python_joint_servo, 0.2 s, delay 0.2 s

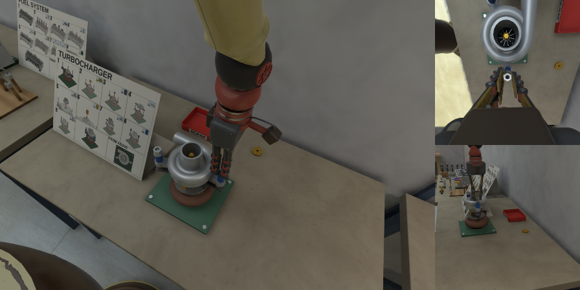R joints 42 18 38 95 0 28 -108, 415 -346 222, 0 0 -100, 91 -41 0, 18. Torso joints 410. Base. Camera 115 -308 672, 63 -4 -78, 5 -99 9
arm.servo_j([0.735, 0.316, 0.662, 1.664, -0.003, 0.494, -1.885])
arm.gripper.move(0.018)
torso.move(0.410)
base.move(0.000, 0.000, 0.000)

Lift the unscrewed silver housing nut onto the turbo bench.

arm.servo_j([0.739, 0.270, 0.653, 1.696, -0.002, 0.518, -1.851])
arm.gripper.move(0.010)
